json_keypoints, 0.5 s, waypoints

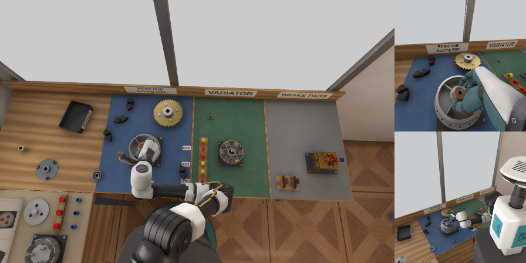R 289 -416 89, 53 -9 -84, -17 -99 0, 28, tips 15 18 124, 15 78 126, 7 43 71, -10 41 62, -22 40 55. Base. Camera -32 -264 1074, 12 -30 -95, -92 -38 1
{"arm": {"points": [225.2, -405.5, 190.0, 292.6, -392.8, 88.7, 284.5, -439.7, 88.6], "thumb": [14.7, 17.6, 124.1], "index": [14.9, 77.6, 125.6], "middle": [6.7, 42.9, 70.8], "ring": [-9.9, 40.7, 61.6], "little": [-21.6, 39.6, 55.5]}, "base": [0.0, 0.0, 0.000]}

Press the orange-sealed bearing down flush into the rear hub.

{"arm": {"points": [224.6, -392.0, 203.1, 293.7, -390.7, 102.2, 278.0, -435.9, 102.2], "thumb": [14.9, 17.8, 124.1], "index": [14.9, 75.8, 125.6], "middle": [6.5, 44.0, 73.7], "ring": [-9.9, 40.8, 65.4], "little": [-21.7, 39.8, 57.8]}, "base": [-0.1, 0.1, 0.000]}
